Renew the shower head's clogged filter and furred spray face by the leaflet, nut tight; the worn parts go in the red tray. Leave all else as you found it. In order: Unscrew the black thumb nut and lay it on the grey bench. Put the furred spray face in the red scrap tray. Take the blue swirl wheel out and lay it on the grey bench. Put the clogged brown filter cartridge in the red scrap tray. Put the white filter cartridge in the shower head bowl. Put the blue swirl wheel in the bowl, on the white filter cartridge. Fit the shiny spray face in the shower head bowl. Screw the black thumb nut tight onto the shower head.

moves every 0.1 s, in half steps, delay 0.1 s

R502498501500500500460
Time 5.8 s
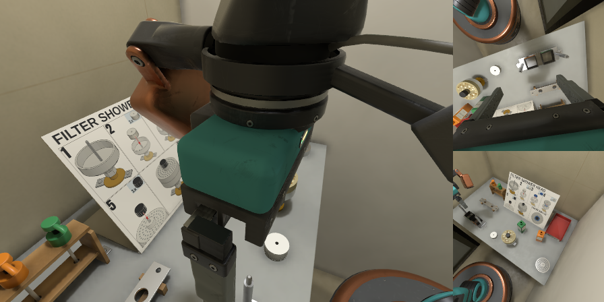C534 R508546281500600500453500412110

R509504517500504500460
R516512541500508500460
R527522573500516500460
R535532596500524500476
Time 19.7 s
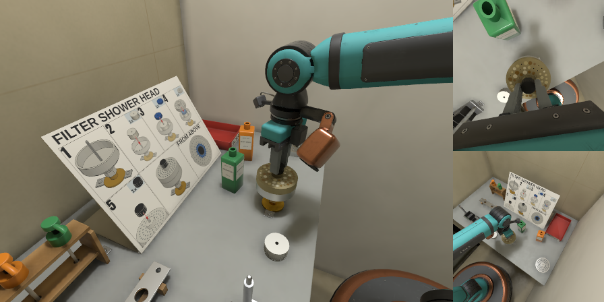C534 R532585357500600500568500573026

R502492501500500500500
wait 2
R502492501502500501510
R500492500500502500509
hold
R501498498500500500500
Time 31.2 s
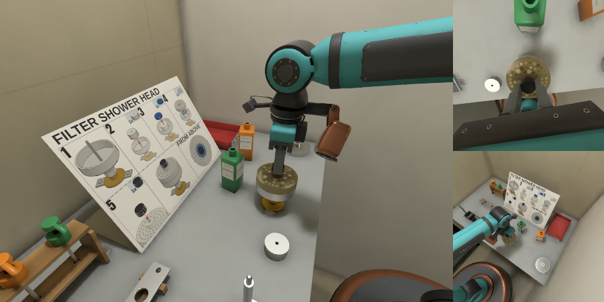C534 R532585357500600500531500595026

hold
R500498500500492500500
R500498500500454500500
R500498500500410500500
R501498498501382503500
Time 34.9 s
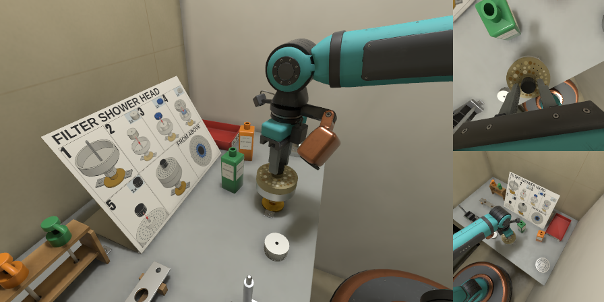C534 R532584357500600500568500574036

R501498498
R501498498500508500500
R501498498500548500500
R501498498500590500500
R501500498500618500500
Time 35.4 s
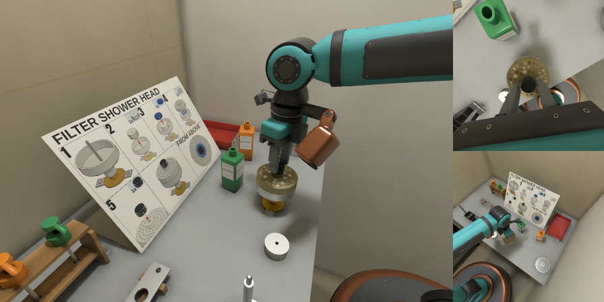C534 R532583357500600500575500567035

R503500499500626500500
R503500499499628502500
R503498499499628502500
R501498498500626500500
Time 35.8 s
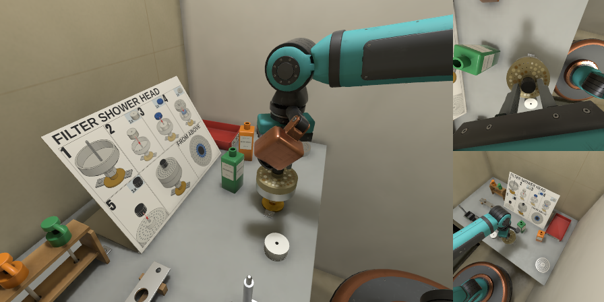C534 R532584357500600500600500493035

R501498498500626500500
R501498498500626500500
R503498499500628500500
R503498499500628500500
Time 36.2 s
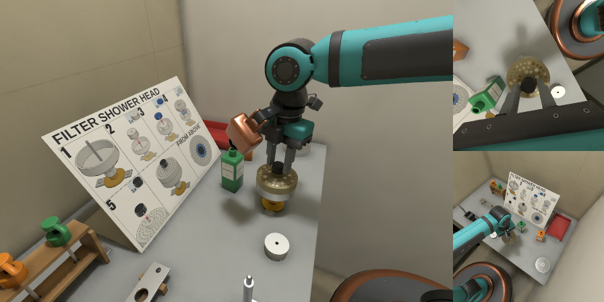C534 R532584357500600500562500422035

R503500499500628500500
R501500498502626501500
R501498498502626501500
R500498500500626500500
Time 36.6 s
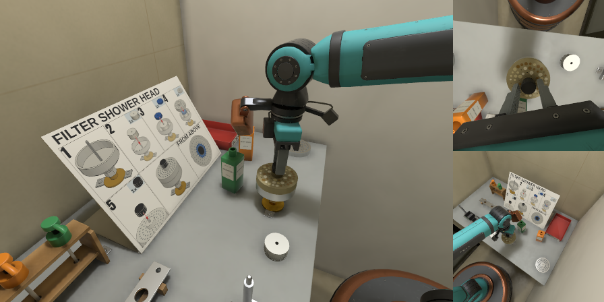C534 R532584357500600499483499401035

R502498501500628500500
R502498501500628500500
R501498498501626498500
R501498498501626498500
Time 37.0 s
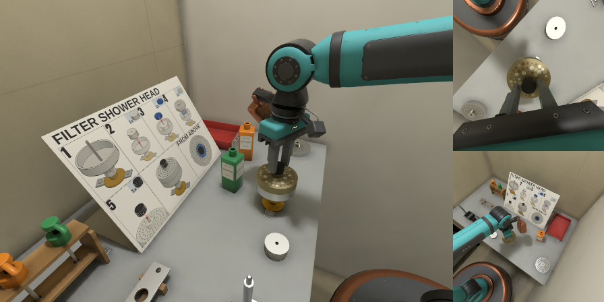C534 R532584357499600500415499447035

R501500498500626500500
R503500499500628500500
R503498499500628500500
R501498498498626499500
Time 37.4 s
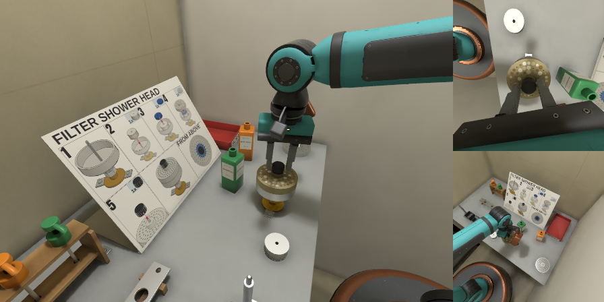C534 R532584357499600500404499527035

R501498498498626499500
R501498498500626500500
R501498498500628500500
R501498498500628500500
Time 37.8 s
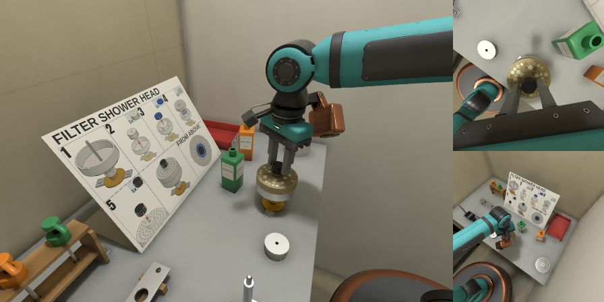C534 R532584357500600500455500589035

R503500499498620499500
R502500501498580499500
R502498501500536500500
R501498498500508500500
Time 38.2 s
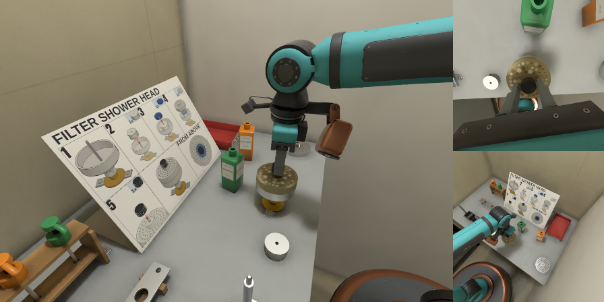C534 R532585357500600500527500596035

R501498498500500500465
R501498498
hold
hold
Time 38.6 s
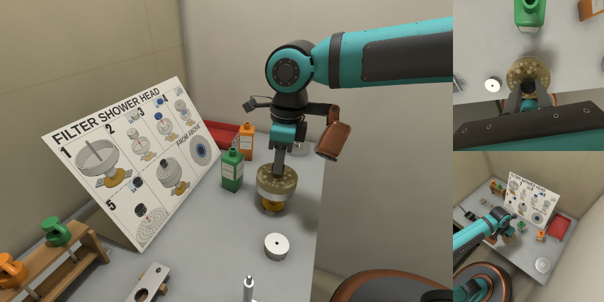C534 R532585357500600500531500595027

R501498498500492500500
R501496498500456500500
R501496498500414500500
R501496498500386500500
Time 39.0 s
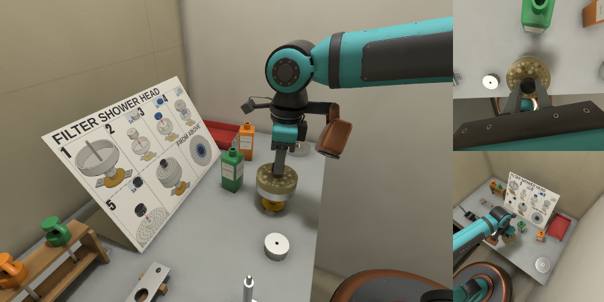C534 R532585357500600500514500599027

R501496498500378500500
R501496498499376502500
R501496498499376502500
R501494498500376500500
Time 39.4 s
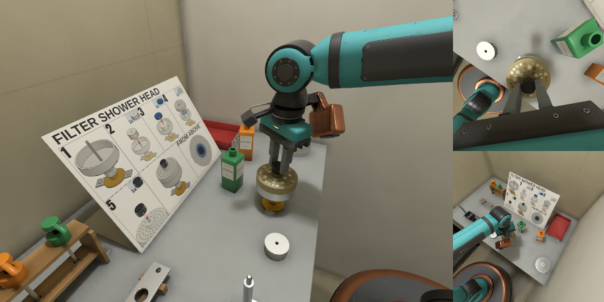C534 R532585357500600500440500580027

R501494498500378500500
R502494497500378500500
R502494497500378500500
R502494497499378502500
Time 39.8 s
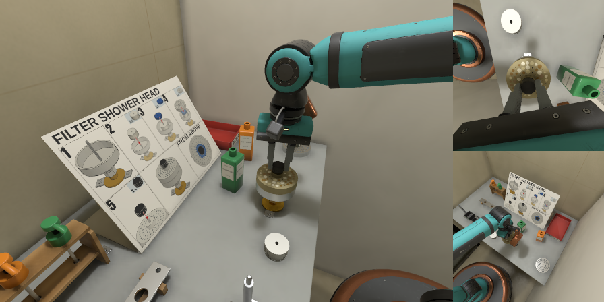C534 R532584357500600500401500512027

R502494497500378500500
R504492498500376500500
R504492498499376502500
R504492498499378502500
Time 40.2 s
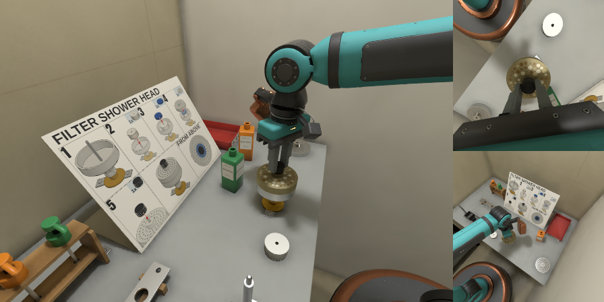C534 R532584357500600500423500436027

R504492498500378500500
R504492498500378500500
R504492498500376500500
R504492498500378500500
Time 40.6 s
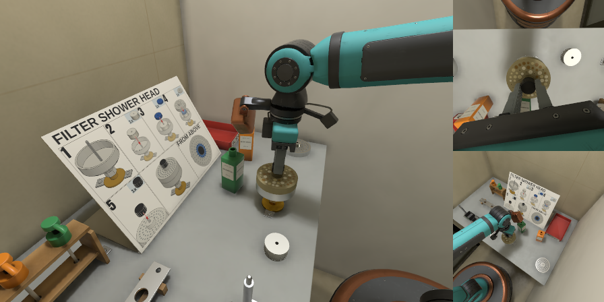C534 R532584357500600500492500400027

R504490498500378500500
R504490498500378500500
R503496499498384499500
R503498499498422499500
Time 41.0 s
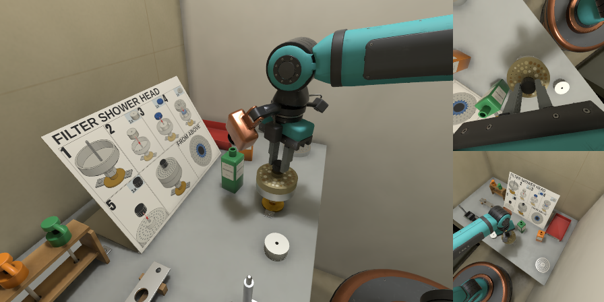C534 R532583357499600501566501425027

R503498499498464499500
hold
hold
hold
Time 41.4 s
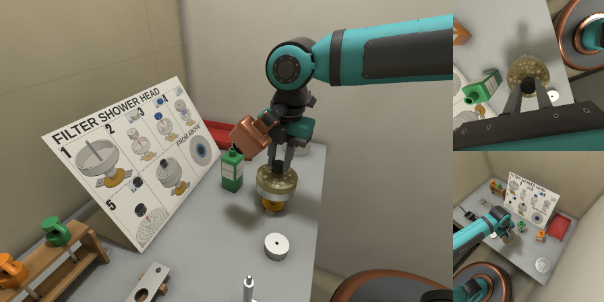C534 R532583357500600500583500444027

R503474499
R499454497
R486458488
R469482478
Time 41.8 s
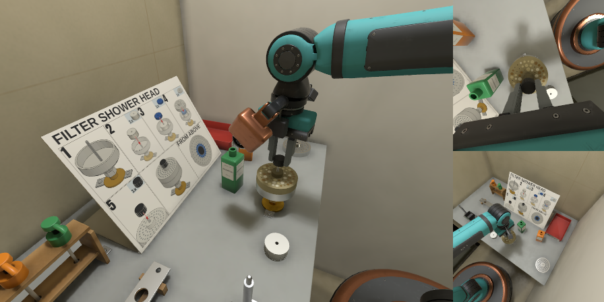C534 R532578357500600500583500444027

R447514460
R432534450
R423550445
R423556445
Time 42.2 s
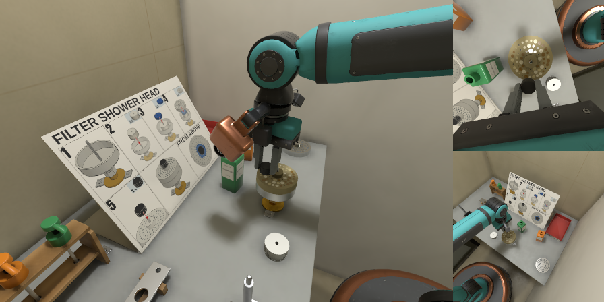C534 R521582349501600500583499444027

R425562446
R430566446
R434574451
R440580456
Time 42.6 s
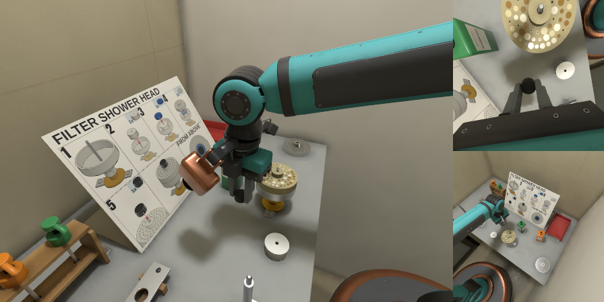C534 R507594339501600500583500444027

R453586466
R468584475
R485568487
R496544495
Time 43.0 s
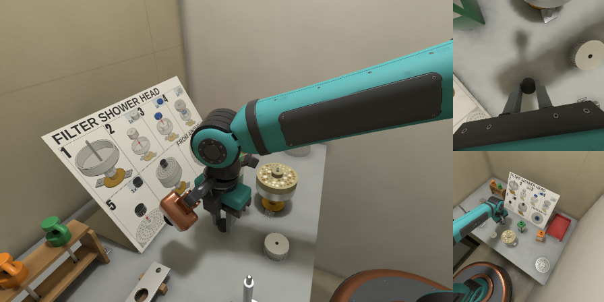C534 R499610333501600500583499444027

R501522498
hold
hold
R502500501500500500512
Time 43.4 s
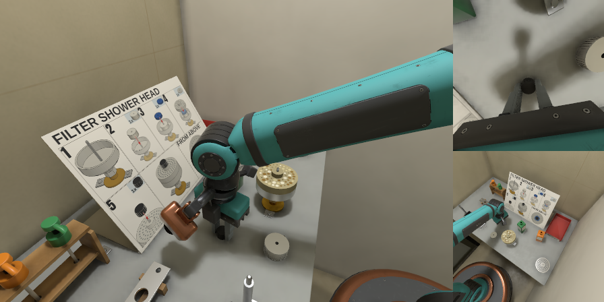C534 R498614333500600500583500444027

hold
hold
R503498499
hold
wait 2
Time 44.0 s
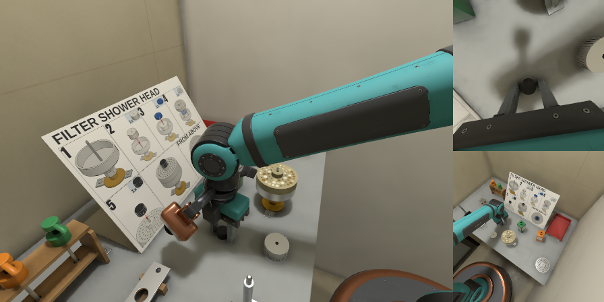C534 R498615333500600500583500444039

R502472501
R503446502500504500505
R509418505502526501500
R517410510500550500500
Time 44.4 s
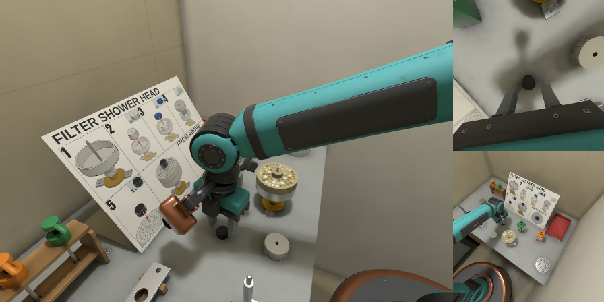C534 R498609333500600500581500442044

R527412518500570500500
R534426524500576500500
R540440527500578500500
R543448529500580500500
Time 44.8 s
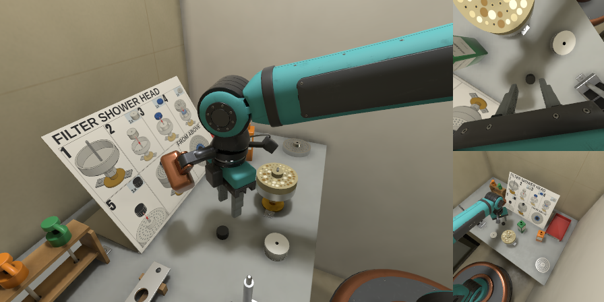C534 R503593336500600500548500413044

R547456531500580500500
R550460533500580500500
R554466535501580498500
R554470535501580498500
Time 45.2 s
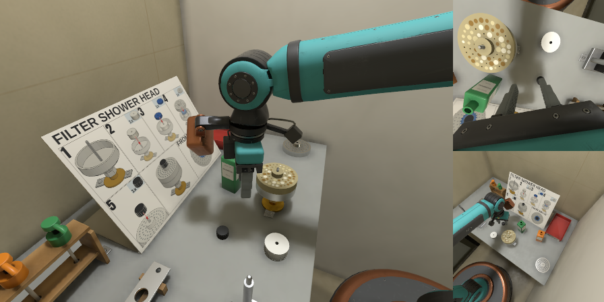C534 R512585342499600499497499400044

R556476539501580498500
R559478541502578501500
R568484546502576501500
R570492547501570498500
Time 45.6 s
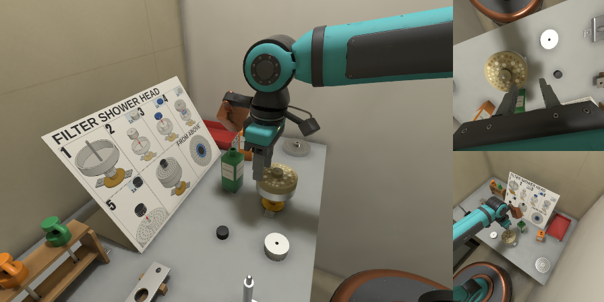C534 R522581350499600500448499415044

R556512539501552498500
R534530524501532498500
R517540510
R506540501
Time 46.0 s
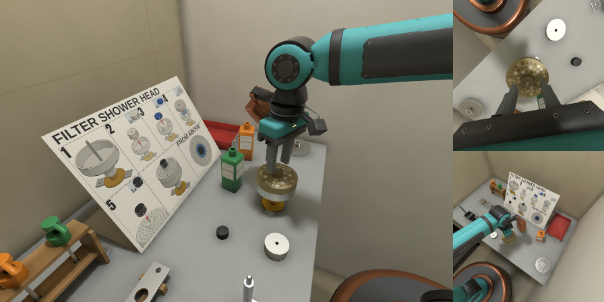C534 R532584357500600500424500435044

R503524499500500500500
R501510498
hold
hold
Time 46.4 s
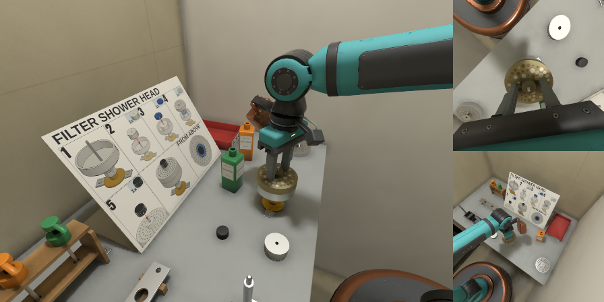C534 R532589357500600500423500436044

hold
R501498498500500500460
R501498498500500500460
R503498499500500500462
R502498501
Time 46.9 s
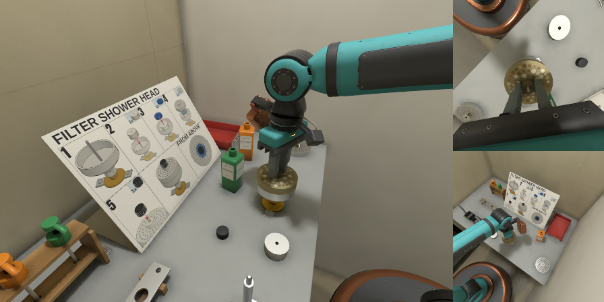C534 R532589357500600500423500436025

hold
hold
hold
R501474498
R501452498
